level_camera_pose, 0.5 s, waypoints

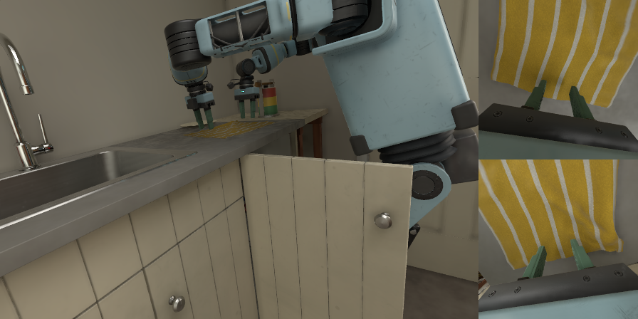R 26 114 1155, -6 99 -8, -75 1 66, 48. L -143 115 964, 8 99 10, 75 0 -66, 46. Base. Camera 1064, -3 26 96, 99 12 0
R506529539494599492425501566048 L464529491508599510575500434046 B500500500

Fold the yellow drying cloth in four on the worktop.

R506535539494599492424501566048 L464535491508599510576500435046
